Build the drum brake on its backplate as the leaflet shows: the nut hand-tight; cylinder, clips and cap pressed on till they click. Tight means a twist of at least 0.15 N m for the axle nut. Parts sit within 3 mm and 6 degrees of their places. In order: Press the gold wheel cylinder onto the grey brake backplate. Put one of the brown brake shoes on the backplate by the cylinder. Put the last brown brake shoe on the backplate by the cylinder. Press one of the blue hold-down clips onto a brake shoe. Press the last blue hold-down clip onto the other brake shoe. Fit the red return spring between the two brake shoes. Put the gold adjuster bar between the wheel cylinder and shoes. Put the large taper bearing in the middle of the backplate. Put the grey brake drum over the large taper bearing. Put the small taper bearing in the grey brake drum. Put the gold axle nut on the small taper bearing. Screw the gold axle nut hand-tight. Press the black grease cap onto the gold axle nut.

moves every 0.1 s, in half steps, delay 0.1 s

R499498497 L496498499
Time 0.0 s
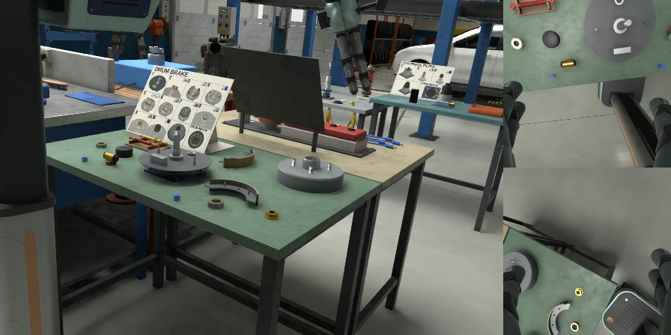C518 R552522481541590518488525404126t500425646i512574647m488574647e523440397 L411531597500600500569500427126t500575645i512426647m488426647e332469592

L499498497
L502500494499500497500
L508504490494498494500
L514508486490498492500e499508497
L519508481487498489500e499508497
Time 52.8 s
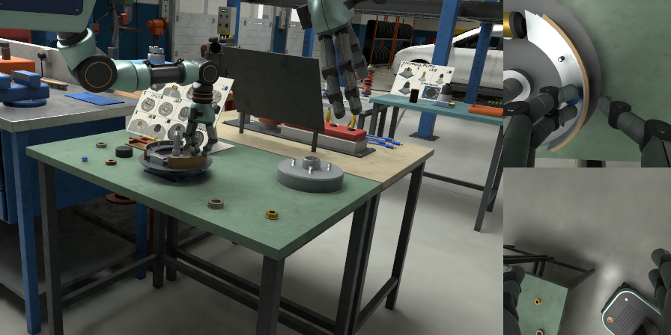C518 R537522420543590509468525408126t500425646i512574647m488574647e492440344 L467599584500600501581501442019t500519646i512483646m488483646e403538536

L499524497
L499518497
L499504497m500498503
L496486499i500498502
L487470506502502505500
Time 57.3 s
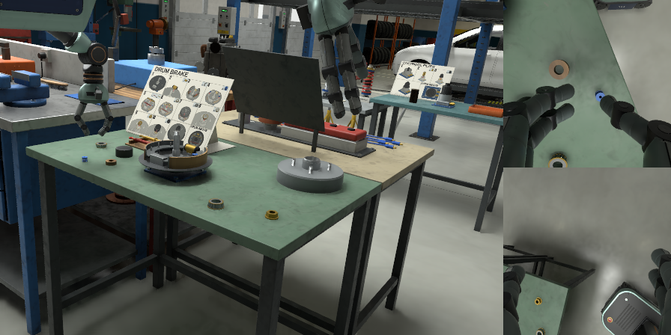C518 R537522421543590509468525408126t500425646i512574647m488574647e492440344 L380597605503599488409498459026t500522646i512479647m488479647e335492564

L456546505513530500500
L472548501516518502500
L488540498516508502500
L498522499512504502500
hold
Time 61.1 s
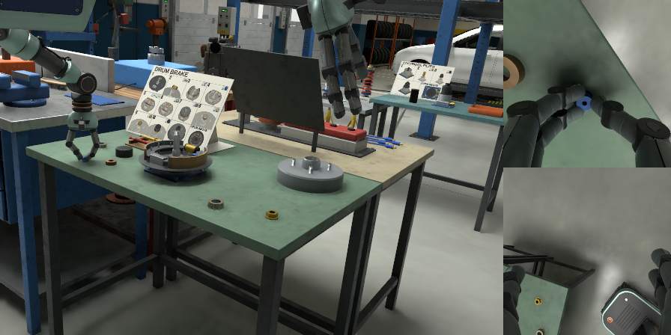C518 R537522421543590509468525408126t500425646i512574647m488574647e492440344 L372618607500600500403500476005t500512645i512490646m488490647e336513552

L513440500500506500500
L538428501500518500500t500488495m500511496
L564434499498528499500t500489495
L582450502496534499500m500510496
L588468504497536497500
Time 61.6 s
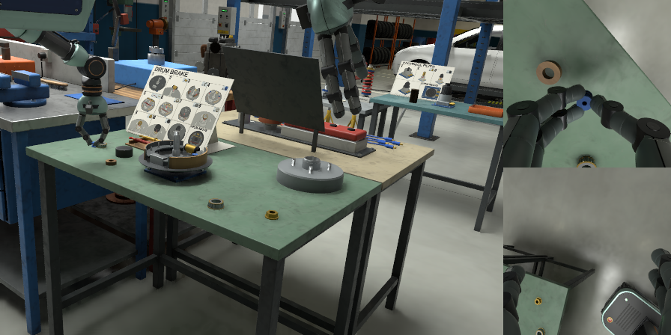C518 R537522421544590509468525408126t500425646i512574647m488574647e492440344 L382603607500600499400500491005t500512645i512490646m488490647e334503558

L590480503499538497500
L590480503499540497500
L589480502499538497500
L589478502499536497500
L590478503499538497500
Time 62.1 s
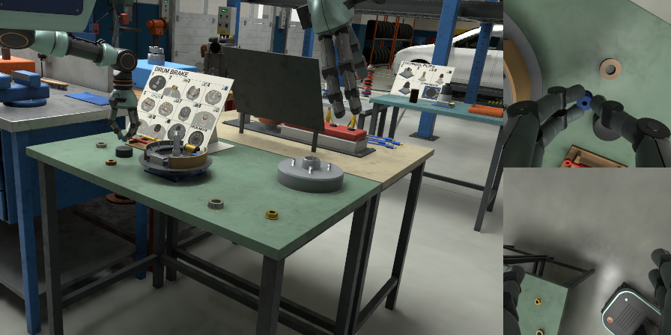C518 R537522421544590509468525408126t500425646i512574647m488574647e492440344 L407598608502600497403503526005t500512645i512490646m488490647e347518557

L588480504499538497500
L589480502501536498500
L580484501500532500500
L555498501500524500500
L528512499501514498500
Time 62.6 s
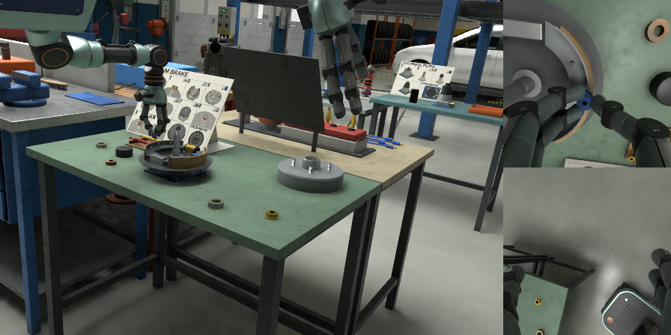C518 R537522421543590509468525408126t500425646i512574647m488574647e492440344 L428594609502600495415504553005t500512645i512490646m488490647e370528556

L507512498
hold
L497498501500500500500
hold
hold
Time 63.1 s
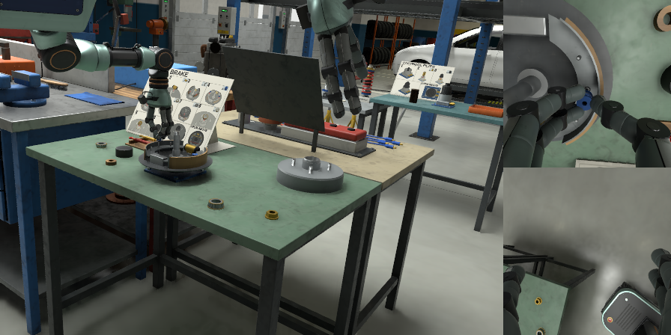C518 R537522421544590509468525408126t500425646i512574647m488574647e492440344 L431596609502600495419505558005t500512645i512490646m488490647e375530555

L499506497503500497500
L496510499506500494500
L494512498505500493500
L496510499
L498506499
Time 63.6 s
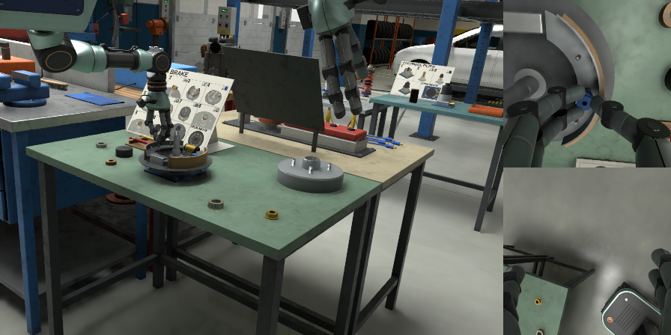C518 R537522421543590509468525408126t500425646i512574647m488574647e492440344 L431598609506600498419506558005t500512645i512490646m488490647e373530554

hold
Lm500511496
Lt500488495i500509496m500512495
Lt500490496i500508497m500509496
Lt500497499i500503499m500503499
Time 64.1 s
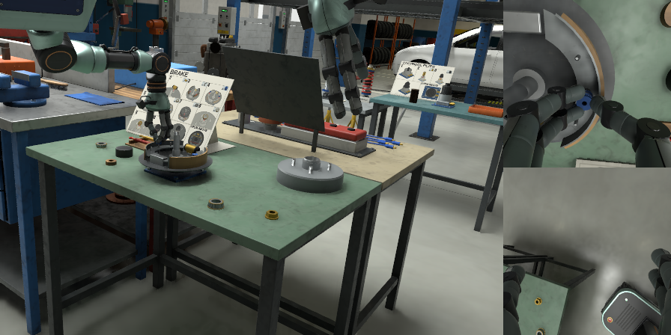C518 R537522421543590509468525408126t500425646i512574647m488574647e492440344 L431599609506600498419506558005t500511645i512490646m488490647e373530554

Lt500501500i500499500m500499500
Lt500502500i500498500m500498500
Lt500504500i500497500m500497500
Lt500505500i500496500m500496500
Lt500507501i500494500m500493499
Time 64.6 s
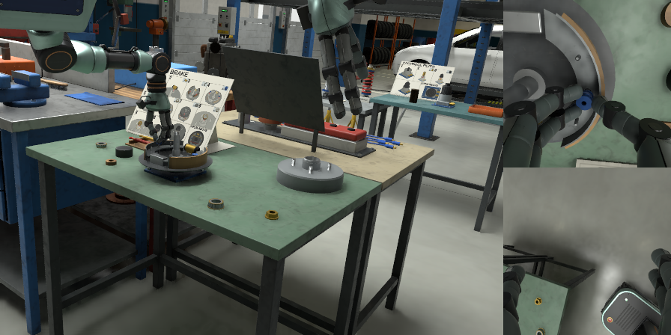C518 R537522421543590509468525408126t500425646i512574647m488574647e492440344 L431599609506600498419506558009t500513645i512487646m488487647e373530554

L498500499t500508501m500495499
Lt500508501i500497500
Lt500507501m500499500
Lt500503501
L498492499t500498500
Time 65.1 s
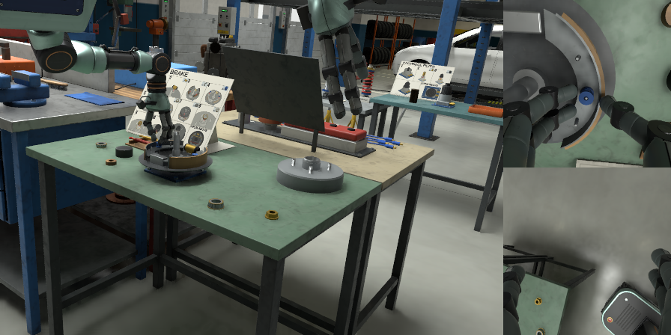C518 R537522421543590509468525408126t500425646i512574647m488574647e492440344 L431599609506600498419506558024t500522645i512482647m488482647e373530554

L498488499
L498488499t500497500
hold
hold
hold
L487498508502500507500
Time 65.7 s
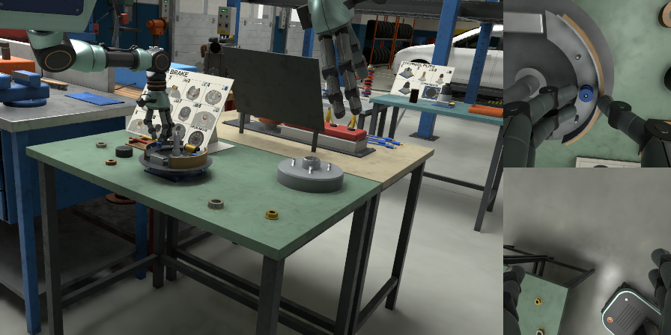C518 R537522421543590509468525408126t500425646i512574647m488574647e492440344 L431597609506600498419506558021t500519646i512482647m488481647e372530554

L476500513504500512500
L481502510
L490508503
L496512499501500503500
L499514497
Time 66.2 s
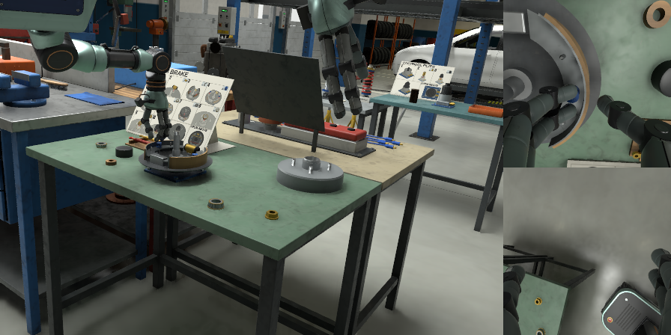C518 R537522421543590509468525408126t500425646i512574647m488574647e492440344 L428598611501600499419501558021t500519646i512482647m488481647e373530554

L498518499
L496524499500500500500
Li500498502
L496518501i500496503m500497502
L493502502m500496503
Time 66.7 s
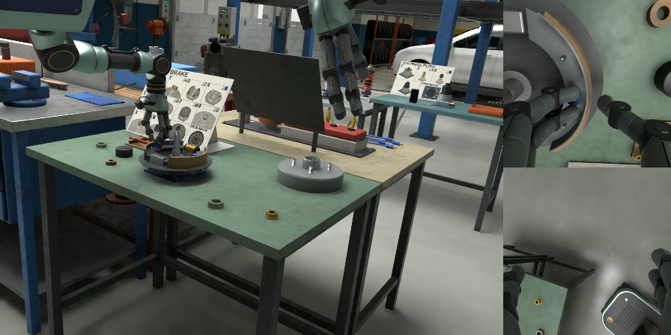C518 R537522420543590509468525408126t500425646i512574647m488574647e492440344 L429600611501600500419500559017t500519646i512485645m488485645e375530554

L496484501i500494503m500495503
L507470492498500495500i500495502m500496502
L519462483496500488500i500499500m500499500
L512472485i500501499m500501499
Li500502499
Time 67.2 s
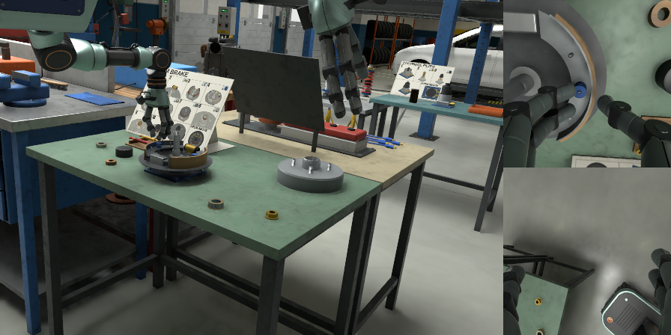C518 R537522421543590509468524408126t500425646i512574647m488574647e492440344 L430596611503600499419503559022t500519646i512480648m488480648e371529555

hold
L500500500
hold
hold
L497498501
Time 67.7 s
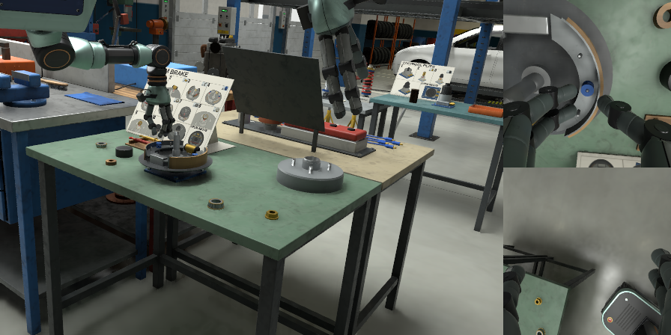C518 R537522421543590509468525408126t500425646i512574647m488574647e492440344 L431594609505600498419506559021t500519646i512481647m488482647e371529555

hold
hold
hold
hold
B498502497
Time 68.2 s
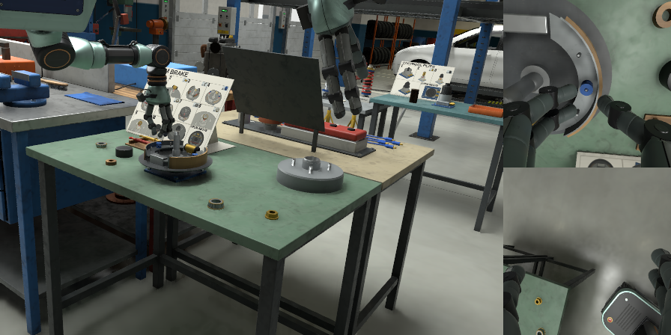C518 R537522421543590509468525408126t500425646i512574647m488574647e492440344 L431594609505600498419506559021t500519646i512482647m488482647e371529555

B495509490
B489519479
B484530467
B479540456
B475548449
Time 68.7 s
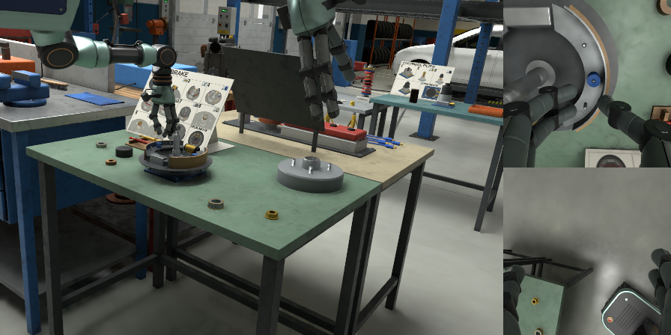C518 R530523416543590507463525410126t500425646i512574647m488574647e479440342 L435593610505600498423505563021t500519646i512482647m488482647e370529560

L494502504 B472553443
B471558436
B471560434
B471559435
B471558437
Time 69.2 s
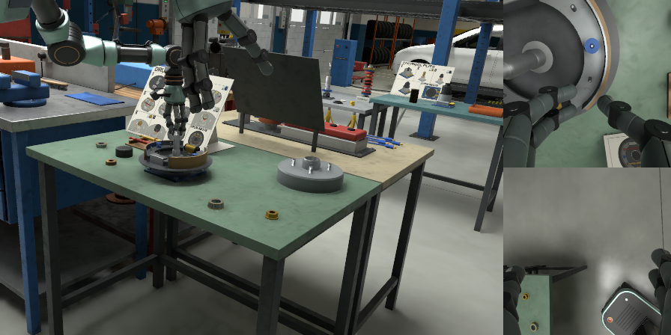C518 R490522406544590496443525422126t500425646i512574647m488574647e430440345 L444594618504600496440505580021t500519646i512482647m488482647e371529581

B473553442
B476547448
B480539457
B484530467
B488521476
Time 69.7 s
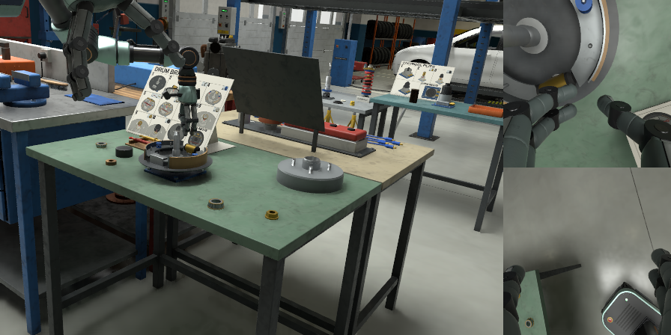C518 R459521406543589488430525433126t500425646i512574647m488574647e384440358 L452594622504600495455506589021t500519646i512482647m488482647e375529600

B495509489
hold
hold
hold
hold
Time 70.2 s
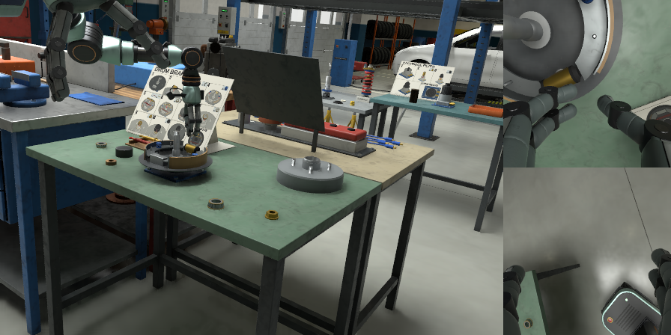C518 R453522405542590486427525436126t500425646i512574647m488574647e375440361 L455594621503600495459505591021t500519646i512482647m488482647e376529604

hold
hold
hold
hold
hold
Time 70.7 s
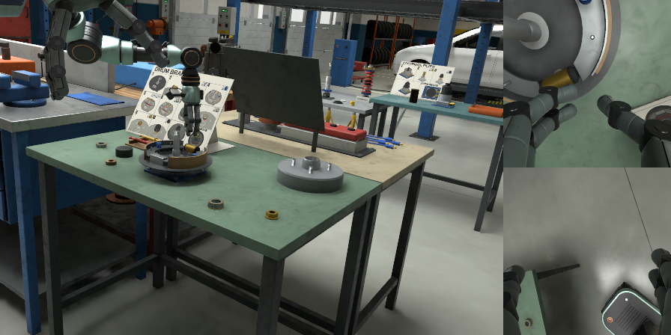C518 R453521406542590486427525436126t500425646i512574647m488574647e375440361 L455594622503600495459506591021t500519646i512482647m488482647e376529604

hold
L478504515500514500500t500501500i500499500m500499500
L457510531498528499500
L447512541498534499500
L445512540497536501500
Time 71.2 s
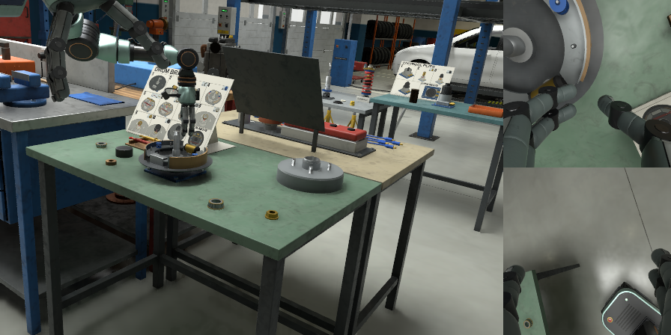C518 R453522405542590486427525436126t500425646i512574647m488574647e375440361 L451595625503600495468506595022t500520646i512481647m488481647e373528607

L445512540497538501500
L447512541497538501500
L447512541500538500500
L448512539500536500500
L445512540497538501500
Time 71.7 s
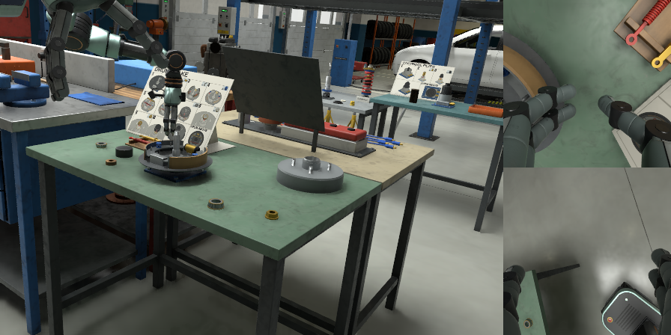C518 R453522405542590486427525436126t500425646i512574647m488574647e375440361 L436599637500600493505507600022t500520646i512481647m488481647e364522614

L446512538497536501500
L445514540498536499500
L447512541500538500500
L447512541499538502500
L449512537497536501500
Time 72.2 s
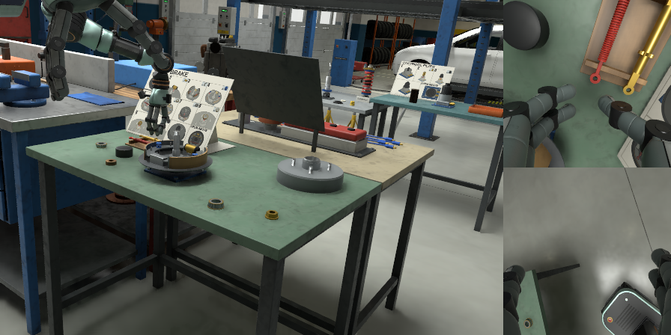C518 R453522405542590486427525436126t500425646i512574647m488574647e375440361 L422603647496600492538509592022t500520646i512481647m488481647e358516619

L452510534498532499500
L460508528500528500500
L475504517500516500500
L492500506500506500500
hold
